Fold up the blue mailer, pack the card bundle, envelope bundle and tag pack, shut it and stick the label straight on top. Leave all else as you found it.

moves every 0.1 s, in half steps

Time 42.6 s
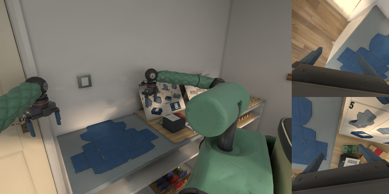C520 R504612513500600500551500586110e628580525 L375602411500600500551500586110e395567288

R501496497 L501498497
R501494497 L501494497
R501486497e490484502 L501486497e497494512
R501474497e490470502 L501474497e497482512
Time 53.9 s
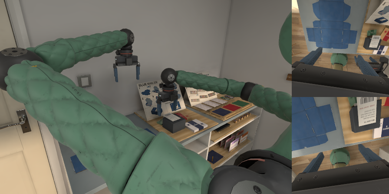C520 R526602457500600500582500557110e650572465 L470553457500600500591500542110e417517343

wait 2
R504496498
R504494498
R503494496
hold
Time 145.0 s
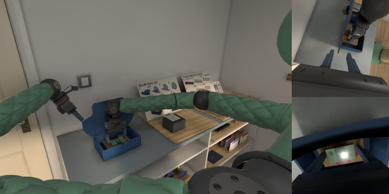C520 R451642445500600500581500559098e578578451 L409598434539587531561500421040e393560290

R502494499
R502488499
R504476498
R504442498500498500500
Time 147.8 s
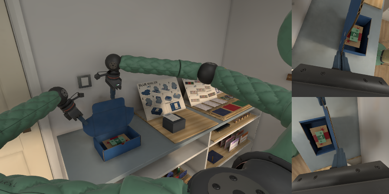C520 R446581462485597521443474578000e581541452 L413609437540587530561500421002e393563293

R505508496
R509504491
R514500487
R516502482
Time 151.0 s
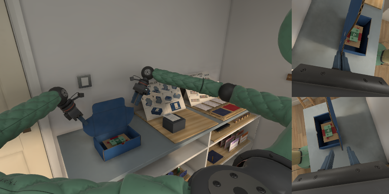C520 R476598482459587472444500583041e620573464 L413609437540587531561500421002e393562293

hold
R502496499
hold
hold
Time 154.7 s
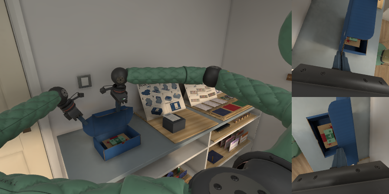C520 R455597451485597521443474578000e589547456 L413609437540587530561500421002e393562293

R502548499
R496542506
R495532509e484522494
R512506488
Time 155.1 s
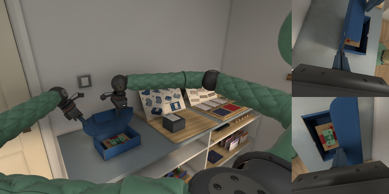C520 R454606452485597521443474578000e588552456 L413609437539587530561500421002e393562293

R535478466
R564454481498500501500
R583442512495500503514
R589450547478498510500e593514529
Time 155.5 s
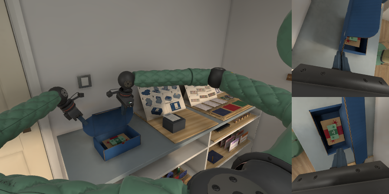C520 R465598449484597520443474578000e600549460 L413609437540587530561500421002e393562293

R579468569463496520531
R565484586450498526500
R552494595443498529509
R525506590452496525500
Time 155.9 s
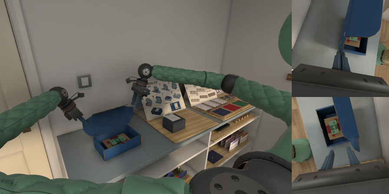C520 R479594466467593487444492583040e622562465 L413609437540587530561500421002e393562293

R501514586465498519500e494564496
R480514560483498510500
R474512539495500504500
R482508518 L503498496
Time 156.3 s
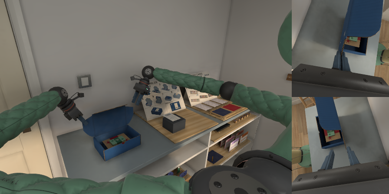C520 R476598481459587471443501582040e620570464 L413609437540586530561500421002e393562293

R494502510
hold
hold
hold
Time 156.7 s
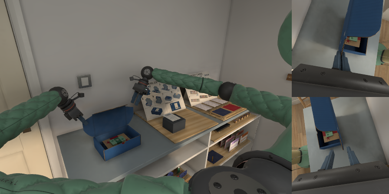C520 R475598482459587472444500583040e619571464 L414609437540587531561500421002e393562293

hold
hold
R488516497500498500500
R476534496500496500500
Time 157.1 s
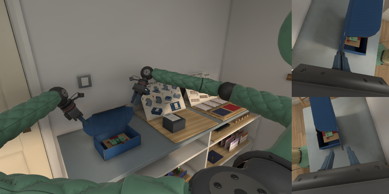C520 R474600482459587472443500582040e618572464 L413609437539587531561500421002e393562293

R476540491
R481536489501498502490
R490528489e475514494
R496516491500500500500e480508494
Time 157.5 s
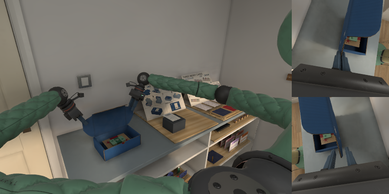C520 R469609480460587471442500581030e614575463 L413609437540587530561500421002e393562293

R500504496
R501500497
hold
R502496499500500500470
hold
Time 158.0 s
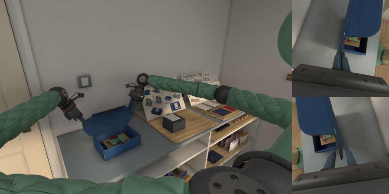C520 R469609480460587471442500581030e613576463 L413609437540587530561500421002e393562293

hold
hold
hold
hold
hold
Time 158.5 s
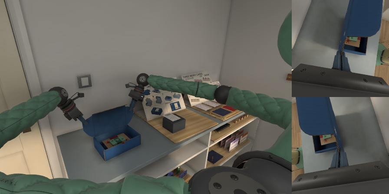C520 R469609480460587471442500581003e613576463 L413609437540587530561500421002e393562293

hold
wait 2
R506496495500512500500 L505498497500486500500
R507496492500526500500 L508498494500468500500
R509496487501540502500 L513498490500454500500
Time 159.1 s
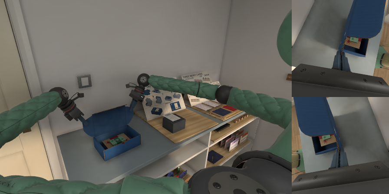C520 R469609479457587475449500586003e616576463 L414609437536587534569500428002e393562290

R509496482500550500500 L516498488500446500500
R508496480500558500500e520488504 L519498489500440500500
R506498480500562500500e512484503 L520498491500438500500
R504498480500564500500e501482502 L522498494500438500500
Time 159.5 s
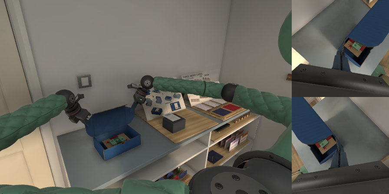C520 R470609476450586495489500599003e624573465 L417609435518586547593500464002e393560282

R501498479499566498500e491482500 L522498496500436500500
R499498479500566500500e475480499 L525500497500434500500
R498498477501564502500 L525500497503436501500
R496498478502562504500 L526500499504436503500
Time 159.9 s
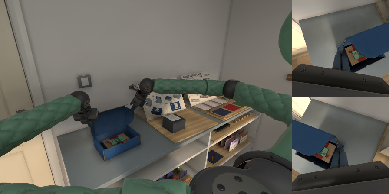C520 R470609471453586520538499593003e623567465 L421609434493586551599501512002e393559283

R493500477502564504500 L527500501503436501500
R494500478503558505500 L526502503505440502500e503498558
R494500478503554507500e442502490 L523502502508444503500
R499504479508544512500 L523504498513456505500
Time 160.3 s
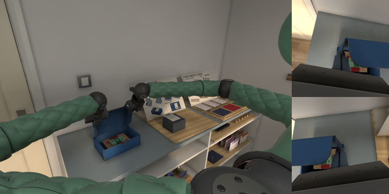C520 R469610467463583542575500567003e614566464 L426609434469583547584501555002e393558292

R503506479514534515500 L523508493518466509500
R510512475521520521500 L524514484526480517500
R517518474529508524500 L523520478531490523500
R522524472535500528500e518538500 L523526474535498528500
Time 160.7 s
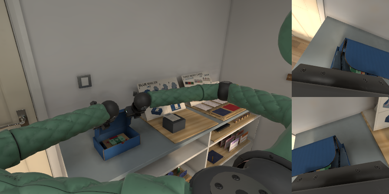C520 R470613462460569561585503553003e614571463 L430612431452569554573497568002e393562293

R523528474538498529500 L523530474539502530500
R521534474541498529500 L521534474540502532500e500546487
R518534478538498529500 L518534478537502531500
R516530482534498526500 L516532483533502527500
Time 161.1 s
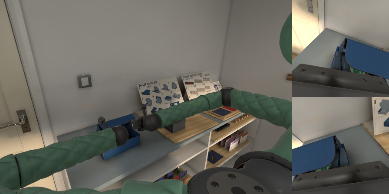C520 R474619457448538576583505555003e619581463 L434619426440538571575494566002e393571289

R511526486528500522500e498548492 L512526488526500523500
R506516490518500514500 L509518491518500516500
R506508493511498508500 L506510495509500509500
R505504496 L505502497504500505500
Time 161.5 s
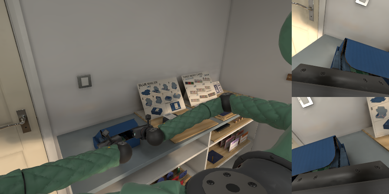C520 R476624455444520581583506556003e619588462 L435624424437520575576493565002e394578289

hold
hold
hold
R502496499500500500520
hold
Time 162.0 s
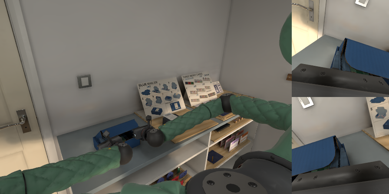C520 R476624455444519581583506556004e619588462 L436624424437519575576493565002e394578289

hold
hold
hold
hold
R513494485499498498500
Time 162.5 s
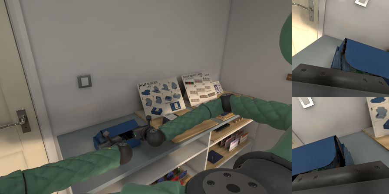C520 R476624455444519580583506556023e619588462 L436624424437519575576493565002e394578289

R532488460503498496500e508494503
R550476441508492485503e518468509
R556464431516480468500e524438513
R550460437522470452503e526402517 L504498498
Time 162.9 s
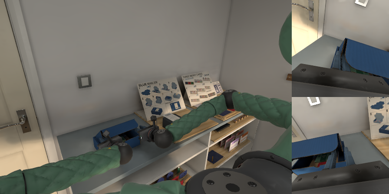C520 R484620444440522577578492563026e624580464 L436624424437519575576493565002e394578289

R538462453525466446500e517382512
R520460464527464441505e505368506 Le501504506
R501462471526464439500e488364497
R482462475526464439505e467358487
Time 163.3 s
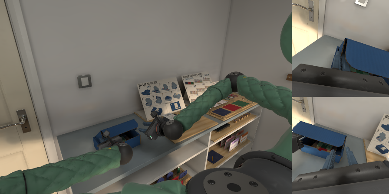C520 R489612435433535566548452574034e625553465 L436624424437519575576493565002e394578289

R467462478526464439500e454358478
R458460482526464439505e441354464
R454460482526462439500e432352450
R448464485524464440504e423362439
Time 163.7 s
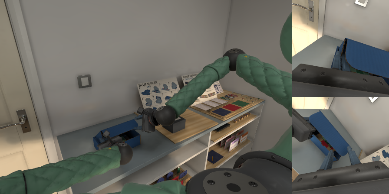C520 R480605432436552556499426567044e613521457 L436624424437519575576493565002e394579289

R439470489525464441500e411376429
R429486500522468449500e403410431
R422510513517478461500
R434528520509486478500
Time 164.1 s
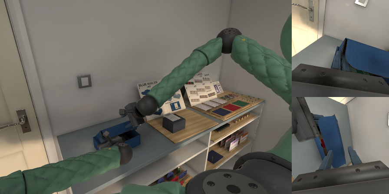C520 R464603432446566553457425550048e594501443 L436624424437519575576494565002e394579289

R461532521505494491500
R487524515501498497500
R500510504 L504496500
hold
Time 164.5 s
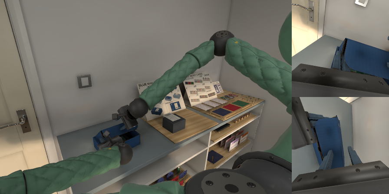C520 R458608435448567552452426547047e589504443 L436624425437519575576494565002e394579290

hold
hold
L502496499499500498518
hold
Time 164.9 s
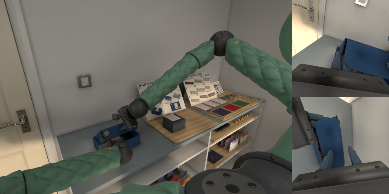C520 R458608435448567552452426547047e589504443 L436624424437519575576494565002e394579289

L502498499500500500500
hold
hold
hold
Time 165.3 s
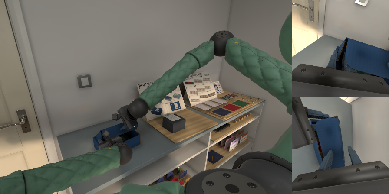C520 R458608435448567552452426547047e589504443 L435624424437519575576494565020e394579289

L511492486496502500500e498490496
L524484462489504501500e497484479
L516480450475506494500e495472456
L492482451457510483500e493450435
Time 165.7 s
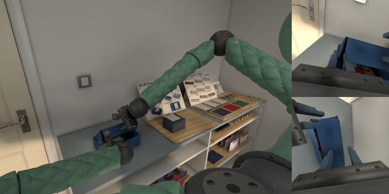C520 R459608435448567552452426547047e589503443 L438623418439527575577499563020e393575284

L469482462444512476503
L458482478440516476500
L455484495441522477511
L455484517440530482500
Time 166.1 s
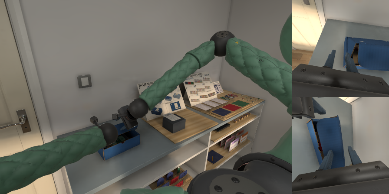C520 R459608435448567552452426547048e589504443 L430620413455565561585511551031e393563272

Re490510502 L452484538439540484511e498458538
L454482557441548488500e499460573
L455482568445554491512e502464592
Re490508498 L457484573447556492500
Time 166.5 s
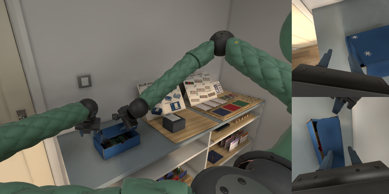C520 R458608435448567552452426548047e589504443 L419617425479590538598517512054e393554284

L461484576450556493517
L476486589454562495500
L495502597461566497520
L519508606472564498500
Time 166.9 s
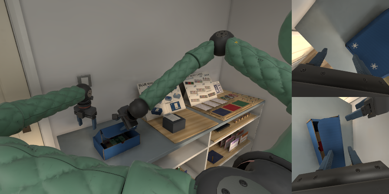C520 R458609435448567552452426547048e589503443 L412616444495599510593509463091e397549313

L539516610483564497516
L551528608490560498500
L554542600493554499503e559534634
L554560576496536500500e553534608
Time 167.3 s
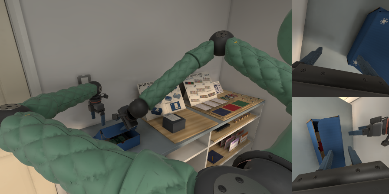C520 R458608435448567552452426547048e588503443 L422622468500600501567500426110e408552341

L546572547498518501500
L537568527
L527552514
L519528502
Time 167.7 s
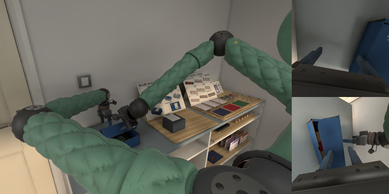C520 R459608435448567552452426547048e588503442 L429636475500600500561499421110e413559351

L515514490
L510502489
L508498489
R502506504 L506496495
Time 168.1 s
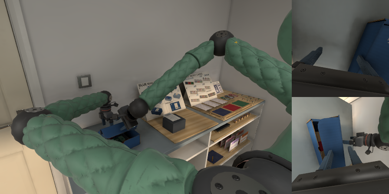C520 R459608435448567552452426547048e588503442 L432638474500600500561500421109e412560350

R501514511500498500500
R499520512 L504498498
R497522508501498502500
R499528503e481532507
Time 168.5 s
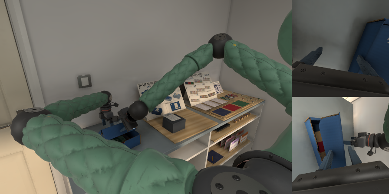C520 R458613437447567552452426547048e588507444 L432638474500600500561500421110e412560350

R501530502500500500497
R502532499
R503536496500500500495
R505536496
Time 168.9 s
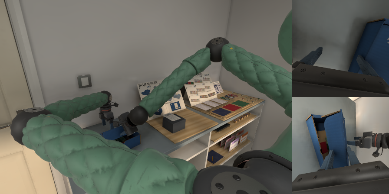C520 R458620437447567552452426547041e586512445 L432638474500600500562500421109e412560350

R505536496
R505530496500500500497
R506524495e486526504
R514510491499500498503e494510501
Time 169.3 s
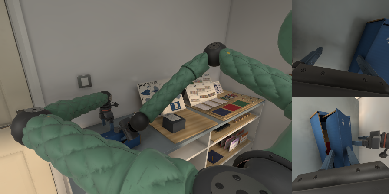C520 R459626436447567551452426547039e584516447 L432639474500600500562500421110e412560350

R521496488498500496513
R523490483496500495500
R518490482492500493500
R512494488
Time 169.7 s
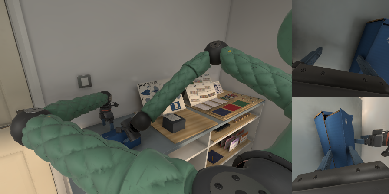C520 R462626433449571549449430550053e586514446 L432639473500600500561500421110e412560349

hold
hold
hold
R506512495499496498503
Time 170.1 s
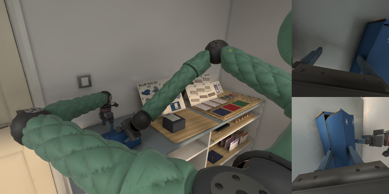C520 R463626432450572548449430550053e586513446 L432639474500600500561500421110e412560349

R510526493
R512532492500496500500e491532509
R508530494e487530506
R506526495
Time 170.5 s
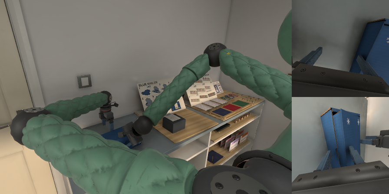C520 R464633431449572547447430549056e585517447 L432639474500600500561500421110e412560350

R505522496
R505520497
R504518498
R504514498
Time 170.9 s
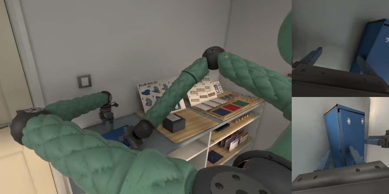C520 R464637431449572547447430549056e584521448 L432639473500600500561500421110e412560349

R502508499
R502506499
R502506499
hold
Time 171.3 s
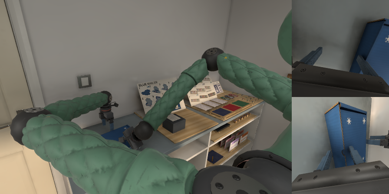C520 R464639431449572547447430549056e584523449 L432639473500600500561500421110e412560349

hold
hold
R502490499
R505476497
R515454489e508472494
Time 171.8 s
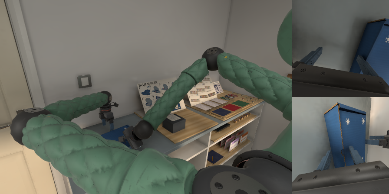C520 R465637431449572547447431549056e585521448 L432639474500600500561500421110e412560349

R524434480500502500500e515454490 L502490499
R529414482498506501500e526444490 L501464502
R535408490492512502497e536446492 L498436501502500499477
R542424513481530502500 L504422476506500495500
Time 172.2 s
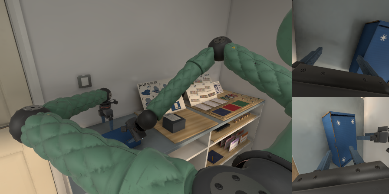C520 R470620427451573548450432553056e591508446 L431632474500600500561500421109e412557349

R547454538472548502500 L513428447510500489460e471486448
R546474551466558503497 L517438428512498483472e461492423
R545484554466558503497 L523452418513498481464e461504417
R546490556466558503500 L525460413514498482500e463512407
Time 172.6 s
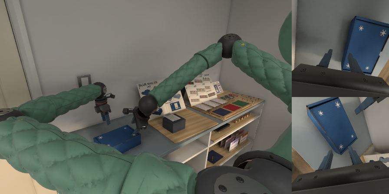C520 R480614437468583545478447582050e602507450 L434619460511599509562500422039e403554331

R546490556467558505500e542534524 L526458415514500482473e467510407
R547492553467556505500e541536525 L524464420512500483500e474516417
R547484557466558503497e538530524 L522462430510500484488e478510426
R547492553466558503500 L519476442507500488500e486512442
